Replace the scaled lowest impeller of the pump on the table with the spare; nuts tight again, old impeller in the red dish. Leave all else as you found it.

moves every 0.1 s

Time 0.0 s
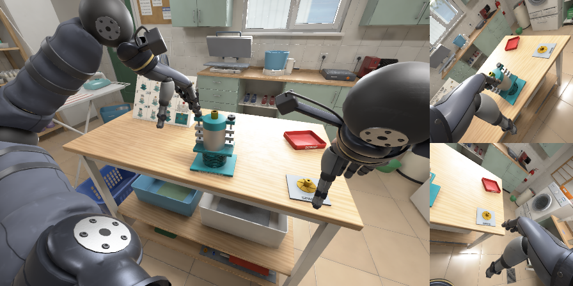C533 R554563308500600500568500574096t515488623i521606624m504606625r487607622l472604602e602525241 L477546349500600500432500426096t515512623i521394624m504394625r487393622l472396602e396544319 E542534

hold
R500498500 L500498500
R500492500e500493500 L500492500e500492500
R500485499e500485500 L500485499e500486501
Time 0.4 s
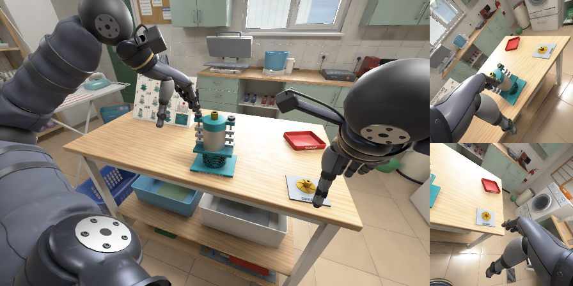C533 R554563308500600500568500574096t515488623i521606624m504606625r487607622l472604602e602526241 L477545349500600500432500426096t515512623i521394624m504394625r487393622l472396602e396544319 E542534

R500479499e500479500 L500479499e500478499
R500475500e499477500 L500474499e499472497
R500475500e499477500 L501474500e500472497
R500478500e500479500 L501478500e500478499
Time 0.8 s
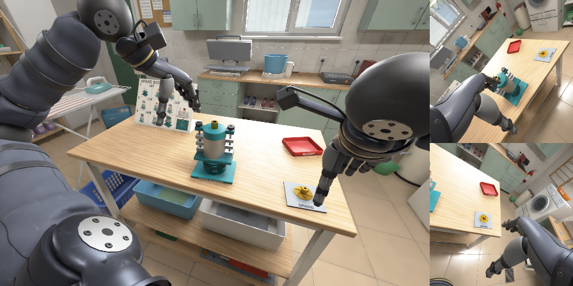C533 R554562308500600500568500574096t515488623i521606624m504606625r487607622l472604602e602525241 L477544349500600500432500426096t515512623i521394624m504394625r487393622l472396602e396542318 E542534

R500480500e500480500 L500480500e500481501
R500479500e500479500 L500480500e500480500
R500479500e500479500 L500479500e500479500
R500479499e500479500 L500479500e500479500
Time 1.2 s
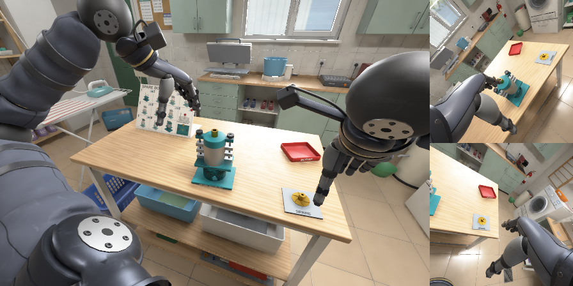C533 R554562308500600500568500574096t515488623i521606624m504606625r487607622l472604602e602525241 L477544349500600500432500426096t515512623i521394624m504394625r487393622l472396602e396543318 E542534

R500480499e500480500 L500479500e500480501
R500481500e500480500 L500480500e500481501
R500484500e501481500 L500484500e501485503
R500490500e501486501 L500490499e501493505
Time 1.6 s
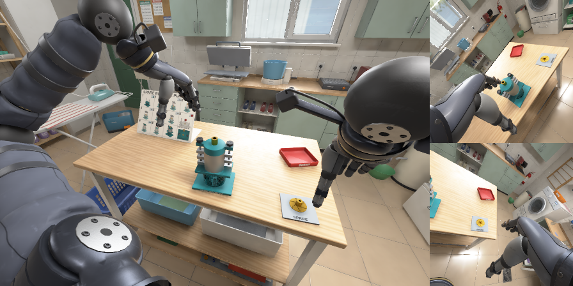C533 R554563308500600500568500574096t515488623i521606624m504606625r487607622l472604602e602525241 L477545350500600500433500426096t515512623i521394624m504394625r487393622l472396602e396544318 E542534

hold
hold
hold
L500499500
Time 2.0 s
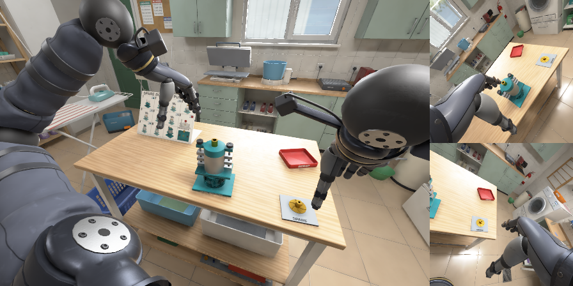C533 R554564308500600500568500574096t515488623i521606624m504606625r487607622l472604602e602525241 L477546349500600500432500426096t515512623i521394624m504394625r487393622l472396602e396544319 E542534

hold
B501500502
R500499500 B503500509
B507500520
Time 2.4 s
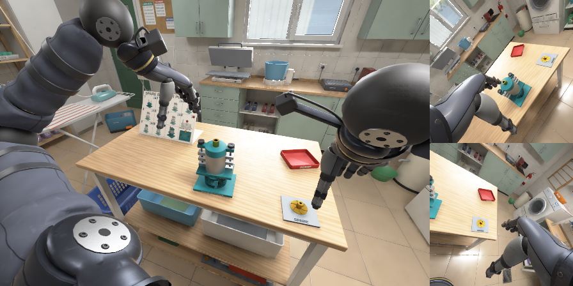C533 R554564308500600500568500574096t515488623i521606624m504606625r487607622l472604602e602525241 L477546349500600500432500426096t515512623i521394624m504394625r487393622l472396602e397544320 E542534

L499500501 B512500532
B517501543
B521501553
R499500502 B523501561
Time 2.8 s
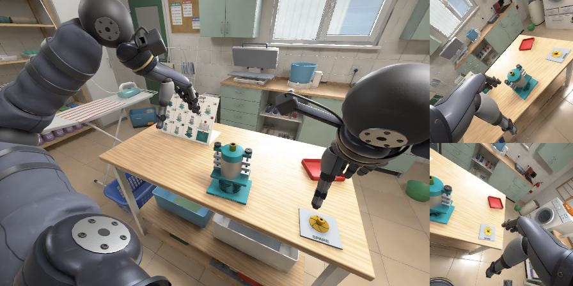C533 R554564308500600500568500574096t515488623i521606624m504606625r487607622l472604602e602525238 L477546349500600500432500426096t515512623i521394624m504394625r487393622l472396602e398545320 E542534

R499500501 B526502568
B528502573
L498500500 B529502575
B530502576
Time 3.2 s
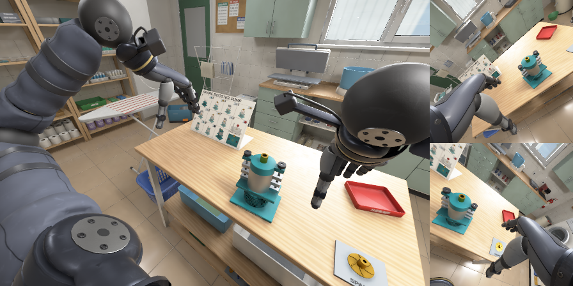C533 R554564308500600500568500574096t515488623i521606624m504606625r487607622l472604602e601525237 L477546349500600500432500426096t515512623i521394624m504394625r487393622l472396602e398545321 E542534

B530502577
B529502575
B527502571
B524502564
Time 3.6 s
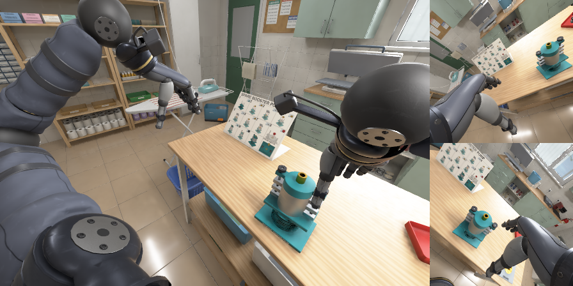C533 R554564308500600500568500574096t515488623i521606624m504606625r487607622l472604602e601525237 L476546349500600500432500426096t515512623i521394624m504394625r487393622l472396602e398545320 E542534

B521502556
B518501546
L501499499 B515501536
B511501526
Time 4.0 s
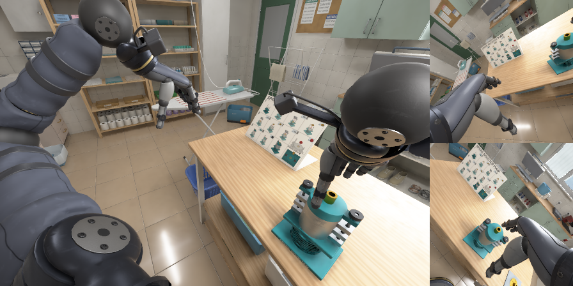C533 R554564308500600500568500574096t515488623i521606624m504606625r487607622l472604602e602525241 L477546349500600500432500426096t515512623i521394624m504394625r487393622l472396602e397545319 E542534

B506501515
R501499498 L501499498
hold
L500499498
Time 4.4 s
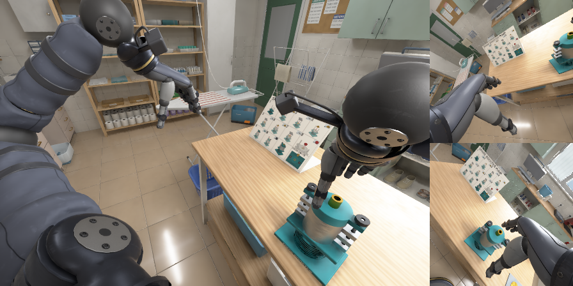C533 R554563308500600500568500574096t515488623i521606624m504606625r487607622l472604602e602525241 L477546349500600500432500426096t515512623i521394624m504394625r487393622l472396602e396544319 E542534

hold
hold
B500500500 E499500
E485504
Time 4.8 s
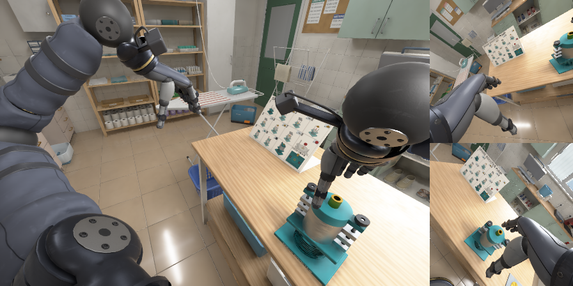C533 R554564308500600500567500574096t515488623i521606624m504606625r487607622l472604602e602525241 L477546349500600500433500426096t515512623i521394624m504394625r487393622l472396602e396544318 E542534

E457512
E423522
E393531
E376536
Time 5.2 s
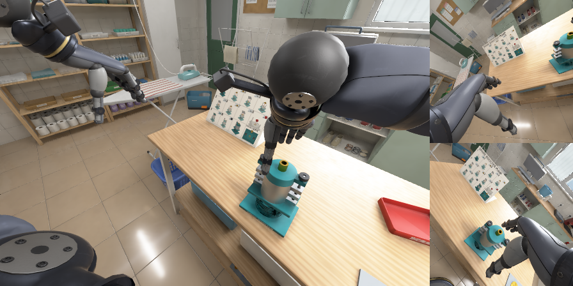C539 R525561323500600500539500592096t515488623i521606624m504606625r487607622l472604602e592523276 L438544336500600500461500408096t515512623i521394624m504394625r487393622l472396602e372542280 E523539

E373537
E387533
E415525
hold
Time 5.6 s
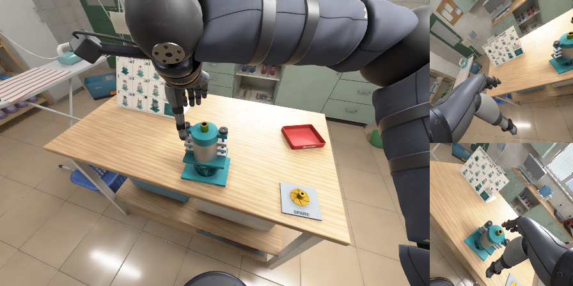C547 R480559326500600500494500600096t515488623i521606624m504606625r487607622l472604602e561520314 L396541299500600500506500400096t515512623i521394624m504394625r487393622l472396602e362539219 E496547

hold
hold
hold
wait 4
Rr500497501
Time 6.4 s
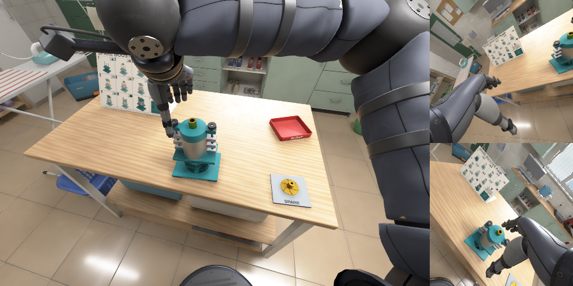C547 R475558325500600500489500599096t515488623i521606624m504606625r487607622l472604602e557520316 L393540294500600500511500401096t515512623i521394624m504394625r487393622l472396602e363539213 E494548

Ri501500500m501500500r500476499l501488505
Ri502500500m502500500r501442481l505457504
Rr502439455l507437481
Ri502500500r502461450l505449456
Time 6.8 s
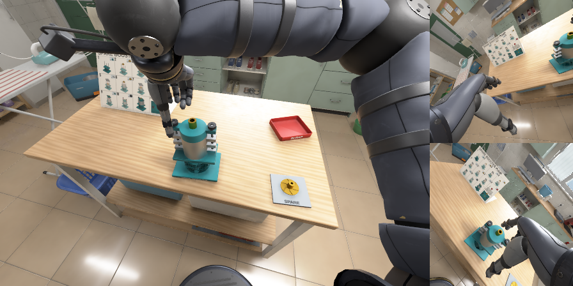C547 R475558325500600500489500599096t515488623i523605624m506606625r488551604l476562606e557520316 L393540294500600500511500401096t515512623i521394624m504394625r487393622l472396602e363539213 E494548

Rl503476457
Rr501499488
Rl500501491
Rr501500498
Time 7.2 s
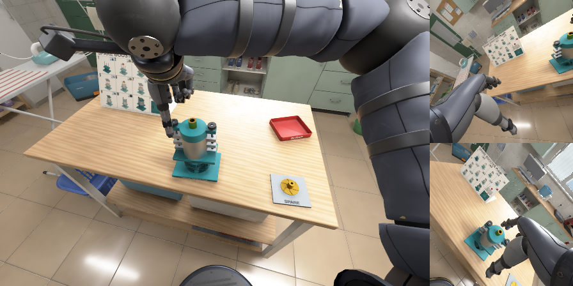C547 R475558325500600500489500599096t515488623i524605624m506606625r490540570l479538562e557520316 L393540294500600500511500401096t515512623i521394624m504394625r487393622l472396602e363539213 E494548

Rr500500498l500501497 Lr500504501
Rr500501496 Li501500500m501500500r500524499l501512505
Li502500500m502500500r501558481l505543504
Rr500500498 Lr502560455l507563481
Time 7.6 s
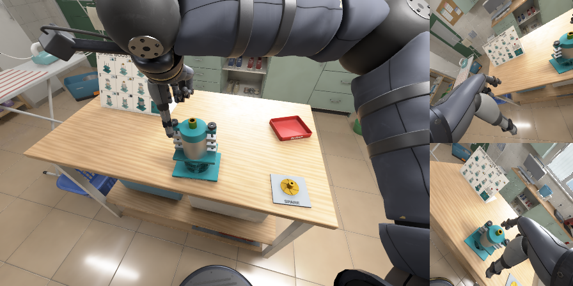C547 R475558325500600500489500599096t515488623i524605624m506606625r490540566l478539559e557520316 L393540294500600500511500401096t515512623i522395624m505394625r487436614l475424609e363539213 E494548

Li502500500r502539451l505551456
Lr502512467l503524457
hold
Ll500499491
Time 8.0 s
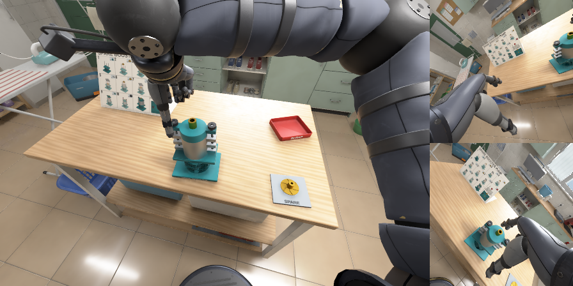C547 R475558325500600500489500599096t515488623i524605624m506606625r490540566l478539559e557520316 L393540294500600500511500401096t515512623i524395624m506394625r490461571l479462563e363539213 E494548

Lr500500498
L500502502500501499500r500499495l500499497
L499505507500503498500
L498510514501505497500
